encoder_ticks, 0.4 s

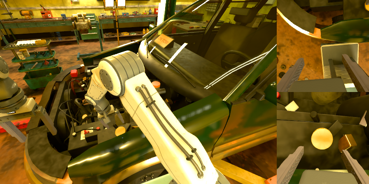R joints -27 45 94 -21 47 43, 713 -32 933, 5 -27 -96, -2 -96 27, 80. L joints 7 -4 120 0 64 -7, 568 220 1153, 0 0 -100, 0 -100 0, 80. Torso joints 761. Camera 243 -25 1516, 76 -23 -61, -30 -96 0
1737,2565,3121,1813,2583,2540,80,2127,2002,3413,2048,2776,1969,80,761

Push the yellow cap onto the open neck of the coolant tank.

1738,2592,3118,1798,2559,2556,80,2128,2003,3413,2048,2776,1969,80,761
